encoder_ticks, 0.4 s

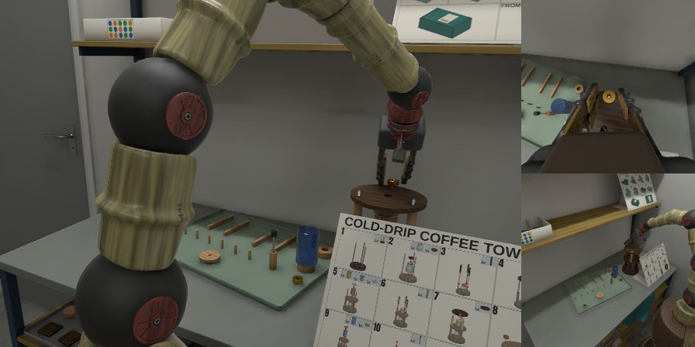R joints 39 12 15 92 37 34 -60, 643 -369 1118, 59 -5 -80, -8 -100 0, 40. Torso joints 184. Base. Camera -361 -225 1397, 94 17 -28, 19 -98 2
2487,2190,2220,3097,2464,2435,1365,40,184,0,0,2048

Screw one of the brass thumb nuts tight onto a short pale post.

2545,2291,2207,2953,2512,2707,1023,40,184,0,0,2048
